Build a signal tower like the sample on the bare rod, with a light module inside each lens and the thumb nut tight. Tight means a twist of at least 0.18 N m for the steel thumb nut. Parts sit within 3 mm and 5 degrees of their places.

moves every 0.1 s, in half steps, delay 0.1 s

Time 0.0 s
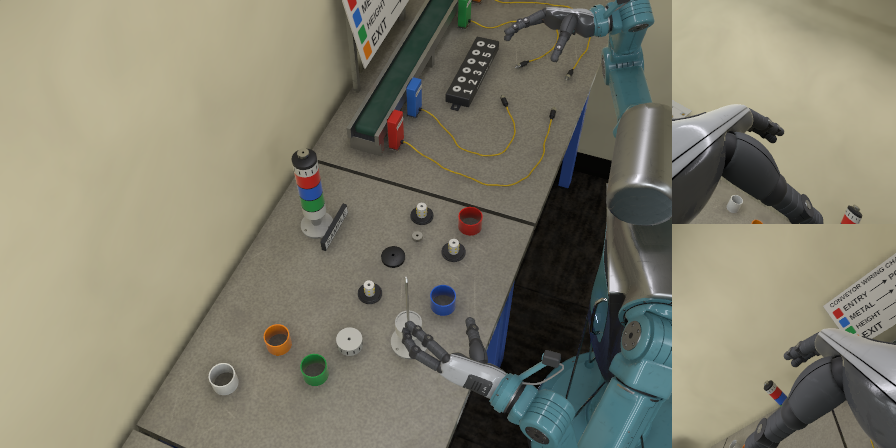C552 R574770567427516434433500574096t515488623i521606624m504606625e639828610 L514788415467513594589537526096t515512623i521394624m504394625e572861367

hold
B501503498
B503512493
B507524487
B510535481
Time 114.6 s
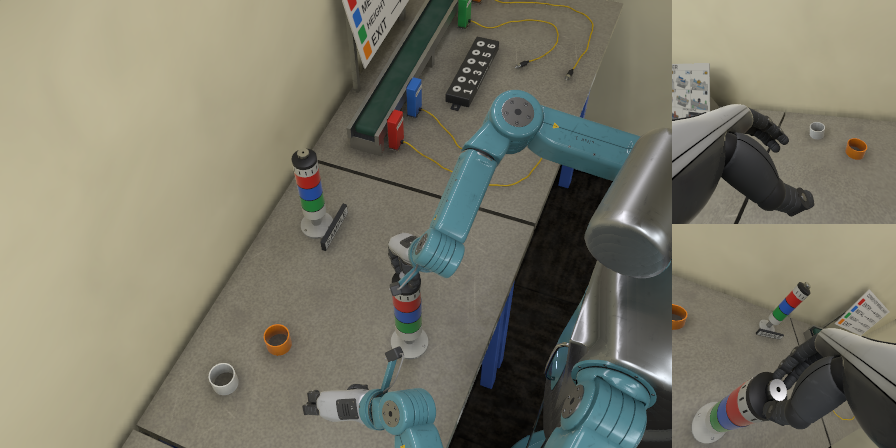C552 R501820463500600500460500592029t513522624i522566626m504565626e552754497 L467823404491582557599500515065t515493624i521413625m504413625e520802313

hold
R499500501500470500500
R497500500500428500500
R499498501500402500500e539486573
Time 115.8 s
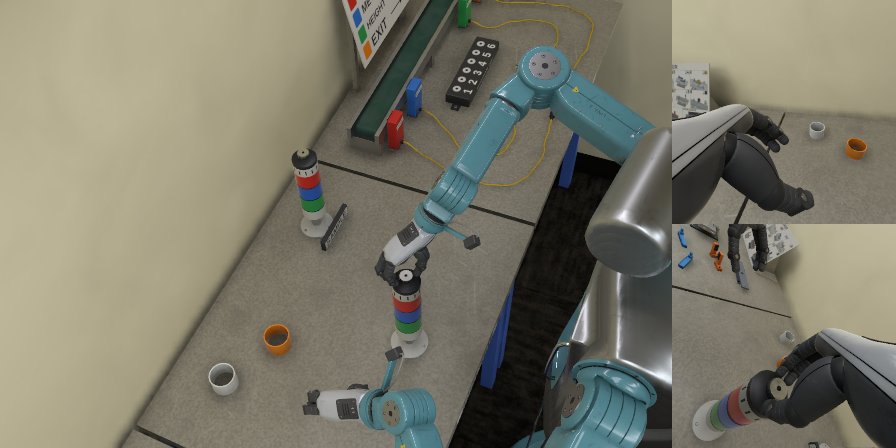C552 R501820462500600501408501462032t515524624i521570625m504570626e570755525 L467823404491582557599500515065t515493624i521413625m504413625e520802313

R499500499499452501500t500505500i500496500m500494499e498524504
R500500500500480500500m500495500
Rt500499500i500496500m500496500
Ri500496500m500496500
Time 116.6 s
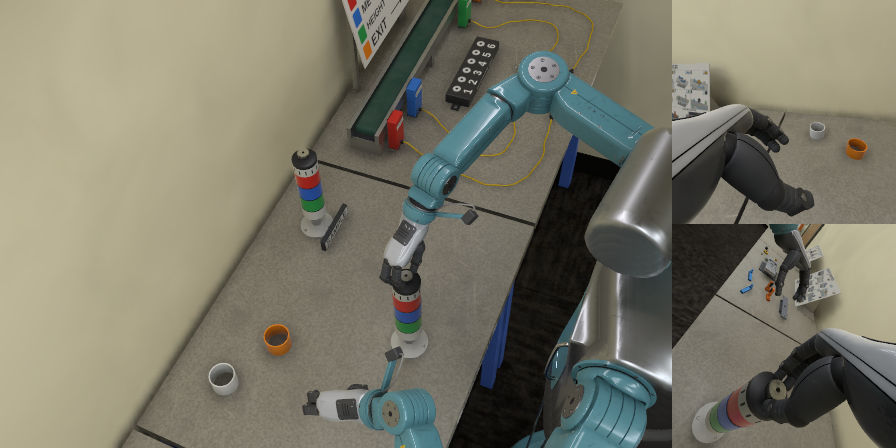C552 R501819462500600500428500431023t515524624i521563625m504561625e570760527 L467823404491582557599500515065t515493624i521413625m504413625e520802313

Rt500509499i500496499m500498499
Rt501518496i500490497m501496498
Rt501518495i500489496m501495497
R500500500500504500500t501515496
R500500500500528500500t501516496i499488497m500493498
R500500500500556500500i499489497
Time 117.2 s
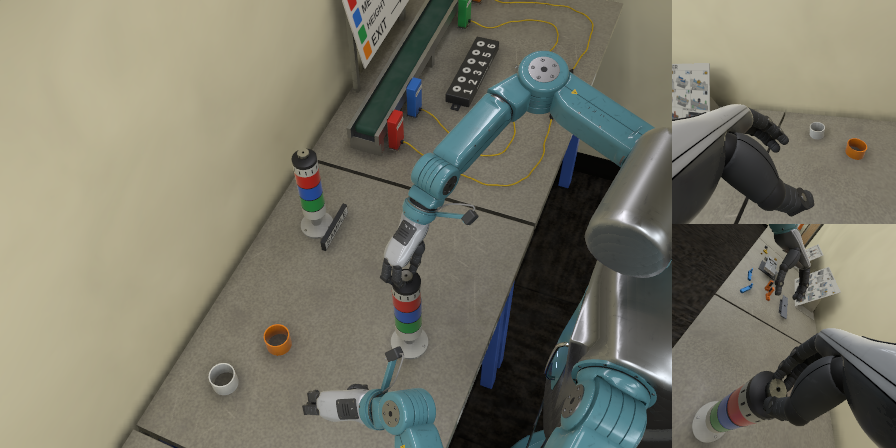C552 R501819462500600500427500432019t515527624i521562625m504560625e570760527 L467823404491582557599500515065t515493624i521413625m504413625e520802313

R500500500500572500500e495472486
R498500504500574500500
R498500504500572500500t507518495i499489496m501491496
R498500504500570500500t509521494i499488496
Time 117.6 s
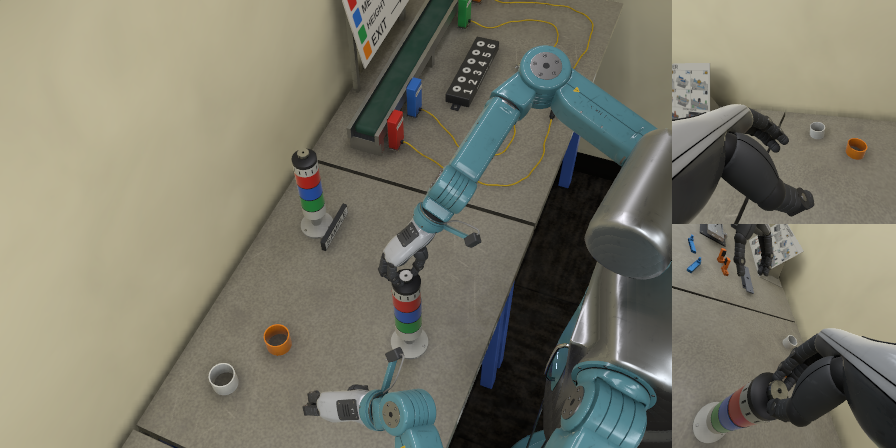C552 R501819462500600500404500471018t511527624i522561625m504561626e569754524 L467823403491582557599500515065t515493624i521413625m504413625e520802313

R500500506500570500500t510523493i498486495m500490495
R500500506500570500500i498487495
R500500506500570500500m500489495
R501500501500570500500t511524493m501493497
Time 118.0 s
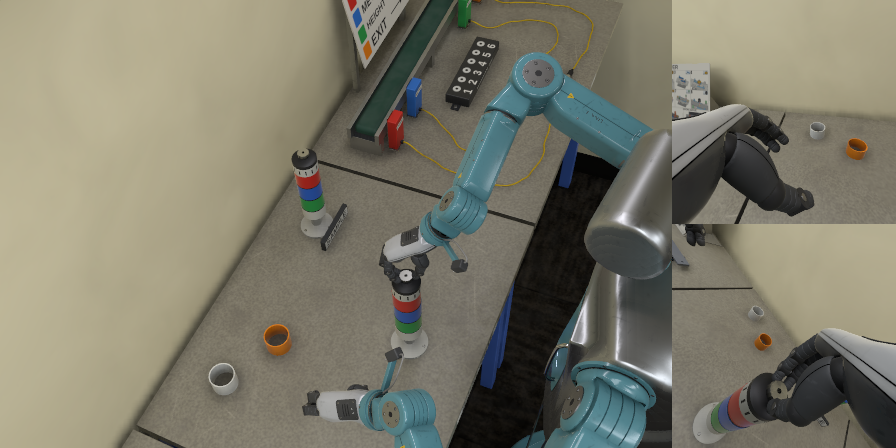C552 R501820462500600500402500520017t511527624i521560625m504559625e564752517 L467823403491582557599500516065t515493624i521413625m504413625e520802313

R501500499500570500500
R500500494500568500500t512524492i499485494m500497499e468498445
R499500493500568500500
R499500493500570500500t516522493i499484494
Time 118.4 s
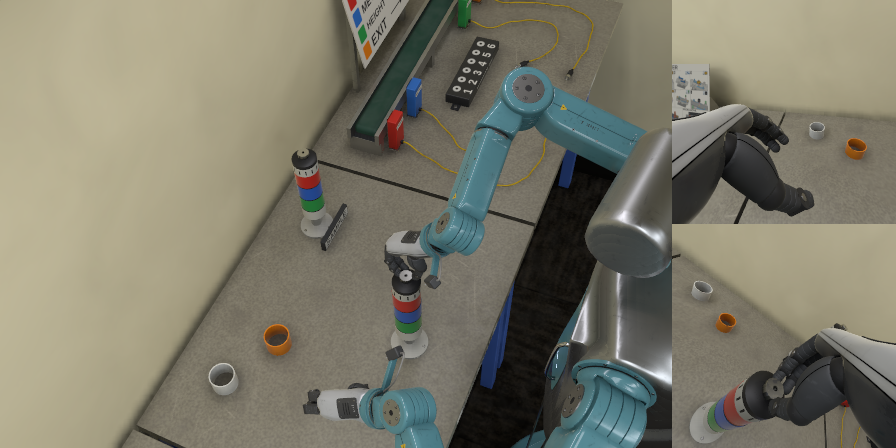C552 R501819464500600500424500565014t508529624i521561625m504555623e558752508 L467823404491582557599500515065t515493624i521413625m504413625e520802313

R496500493500566500500e475500441
R493500493499544499500e486494459
Rt517521493m501500500
hold
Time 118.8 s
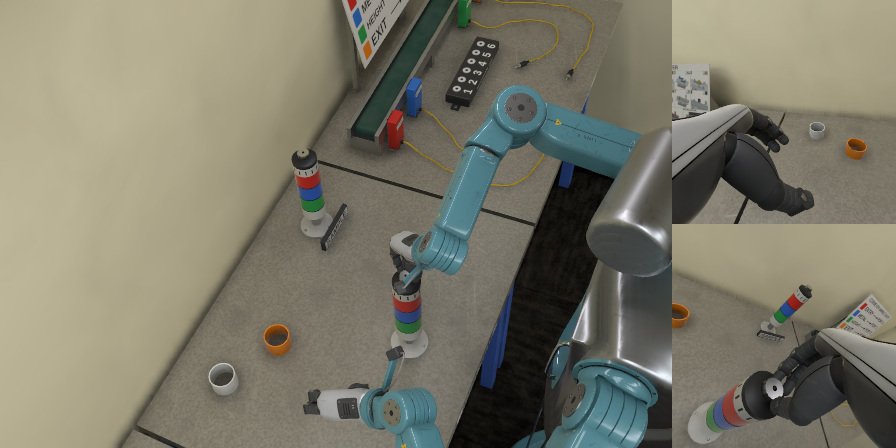C552 R502820464500600501458499591011t508531623i521561625m504554623e553752498 L467823404491582557599500516065t515493624i521413625m504413625e520802313

R493498493499500501500
Rt519520493i498483493m500499500
hold
Rt511511498i499490497
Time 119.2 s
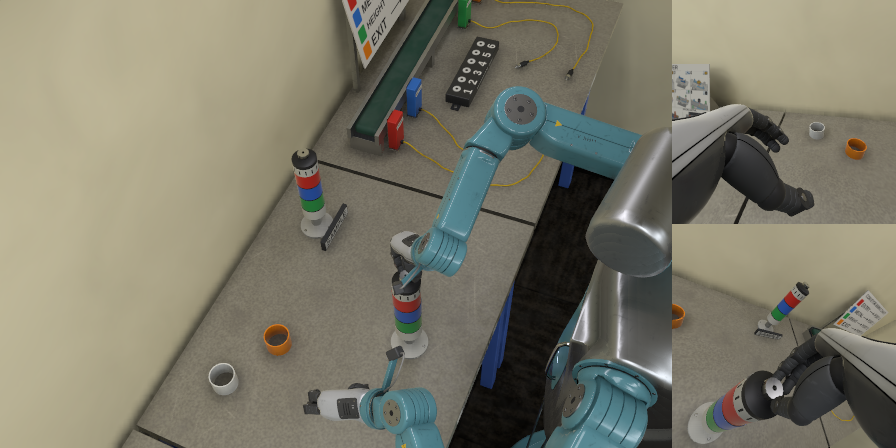C552 R502820464500600501459499591011t508531623i521561625m505555623e553752497 L467823404491582557599500515065t515493624i521413625m504413625e520802313

Rt501501500i501499500m500500499
Rt499499500i502501500m500502500
R490500493t500498500i501501500m500503500
Rt502498500i501502500m500503500
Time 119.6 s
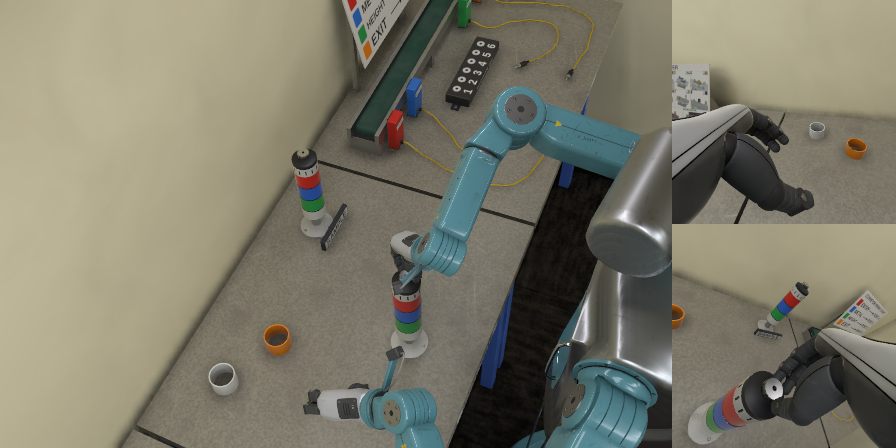C552 R502819464500600501460499592014t506530623i521562626m505555623e553752497 L467823404491582557599500515065t515493624i521413625m504413625e520802313

Rt502498500i500503500m500502500
Rt506494501i500507500m500511501
Rt509493501m500513501
Rt510494501m500513501
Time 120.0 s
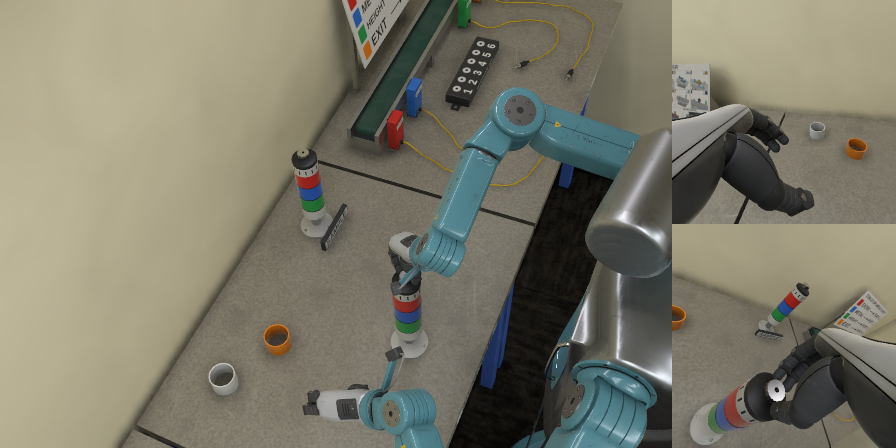C552 R501819463500600501460499592022t507526623i522566625m504560624e553752497 L467823404491582557599500516065t515493624i521413625m504413625e520802313

Rt505499501m500505501
R501500499500484500500t501502501m500500501
R499500499500450500500t499503500
R499500501500424500500
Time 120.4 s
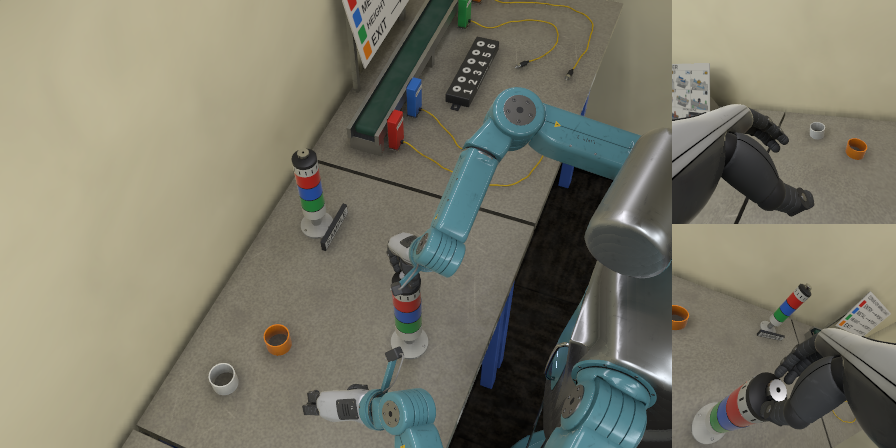C552 R501819463500600500456500590034t515522625i522570626m504571625e553752497 L467823404491582557599500515065t515493624i521413625m504413625e520802313

R500500500499416499500t500501500e536488568
R500500500499414499500
R499500499500412500500
R501502499500428500500t500505500i500494500m500494500e534504551
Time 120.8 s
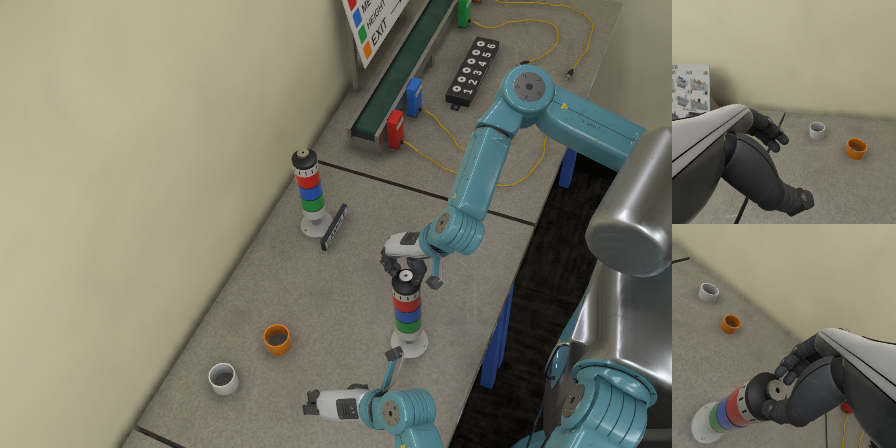C552 R501819463500600500413500550032t515523625i522570626m504570626e560750510 L467823404491582557599500515065t515493624i521413625m504413625e520801313

R500500500499464501500t500506500
Rt500506500i500494500m500494500
Rt500500499i500494500m500494500
Ri500494500m500494500
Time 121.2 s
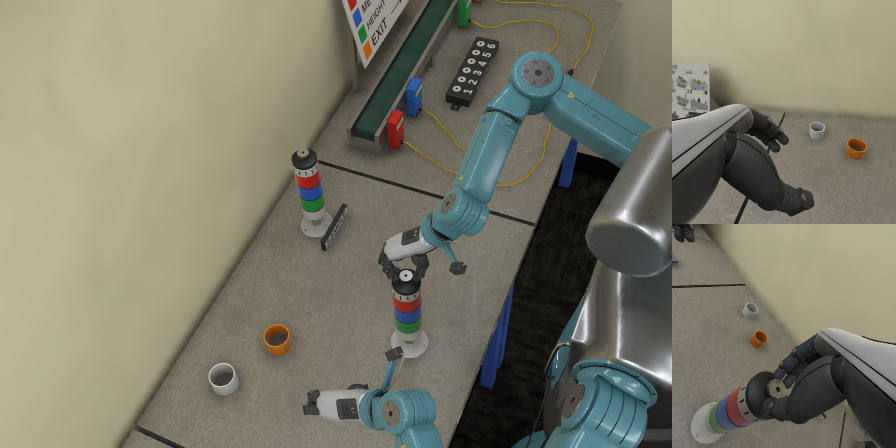C552 R501819462499600500402499519023t515526625i522565626m504565626e564751517 L467823404491582557599500515065t515493624i521413625m504413625e520801313

Ri500499499m500494499
Rm500494499
Rt500507499i499495499m500499499
Rt501516497i499488497m500496498
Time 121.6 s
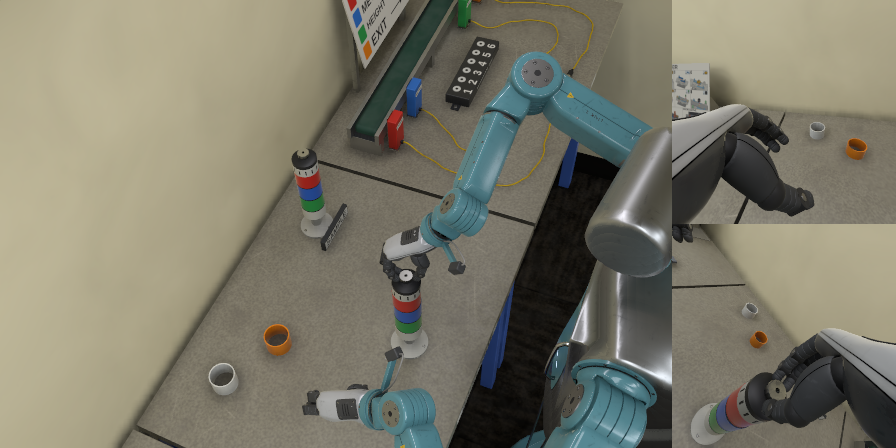C552 R501819463499600500402499520022t515524624i522562625m504559626e564751517 L467823404491582557599500515065t515493624i521413625m504413625e520801313

Rt502521495i499485496m500495497
R501500499500508500500m500494497
R501500501500528500500i499486495m500493497
R501500501500546500500i499485495
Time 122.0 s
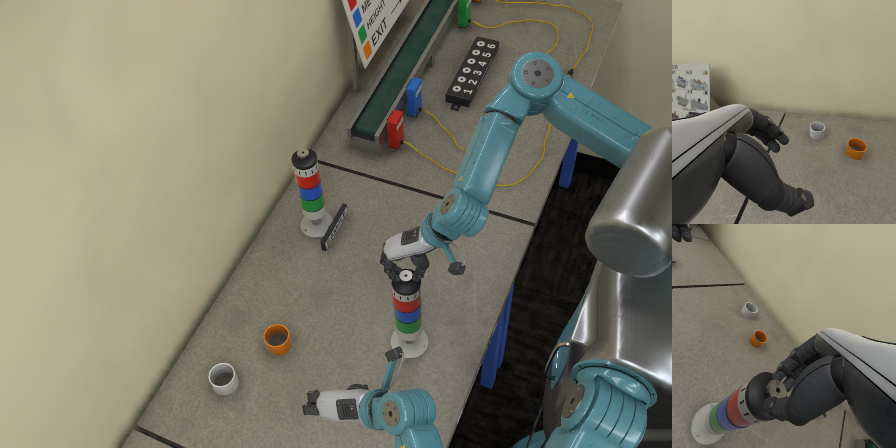C552 R501819462499600500402499522018t515526624i522561626m504559625e564751517 L467823404491582557599500515065t515493624i521413625m504413625e520801313

R501500501501552499500t502519494
R501500501501552499500t504522493i498484494m501492497
R503500503500552500500t507525492i497483493m501491496e477496458
R503500503500554500500t509526491i497483493m501489495
